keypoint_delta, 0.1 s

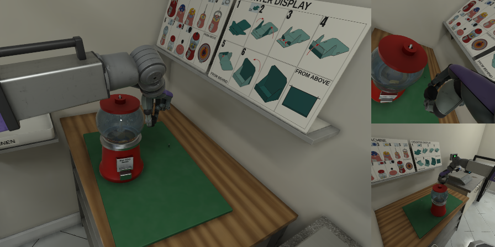R -61 370 629, 1 100 0, 15 0 99, 26, tips 15 24 122, 24 65 123, 6 66 123, -8 28 65, -17 30 57. Base. Camera 646, 6 51 86, 99 -12 0

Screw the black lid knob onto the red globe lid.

R477453514504501516492501488t502520494i498488497m500491497r500500499l500501500 B500500500
